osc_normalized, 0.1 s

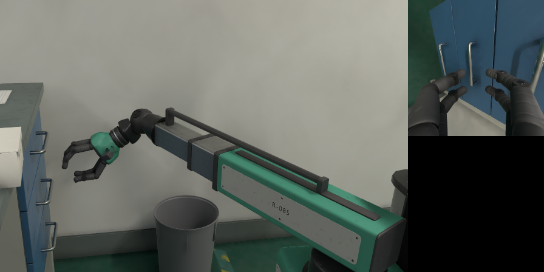R 609 -591 565, 83 4 -56, 56 2 83, 36, tips 18 -26 147, 18 26 146, -18 26 146, -18 -26 146. Camera 459 675 1180, -17 -91 -38, -99 16 4

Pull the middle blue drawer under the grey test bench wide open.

[0.000, 0.000, -0.064, 0.000, 0.000, 0.000, 0.43, 0.000, 0.000, 0.000, 0.000, 0.000, 0.000, 0.000, 0.000, 0.000, 0.000, 0.000, 0.000]
